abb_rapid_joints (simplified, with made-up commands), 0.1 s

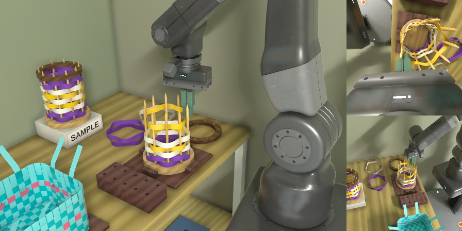R joints 9 16 115 0 49 77, 357 -116 152, 0 0 -100, 100 5 0, 0. Torso joints 462. Camera -23 680 613, 41 -78 -47, -89 -45 -4
MoveAbsJ [9.5,16.2,114.6,0.0,49.2,77.4], v10, fine, tool0;
g_MoveTo 0.0;
Set_torso [461.7];

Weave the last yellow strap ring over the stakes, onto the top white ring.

MoveAbsJ [9.5,19.8,116.4,0.0,43.8,77.4], v200, fine, tool0;
